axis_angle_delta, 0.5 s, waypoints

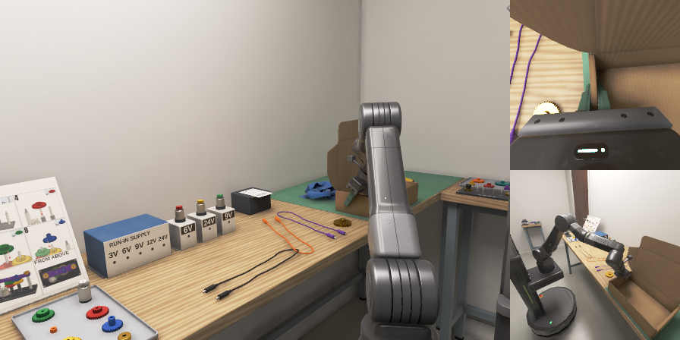R 421 -635 46, 54 -9 -84, -15 -99 0, 9. Base. Camera -118 701 476, 58 -79 -20, -81 -58 -4

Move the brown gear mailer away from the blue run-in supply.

position: 0.0 0.0 -0.3; rotation: 0.99 0.14 -0.02 0.5; gripper: 3.0
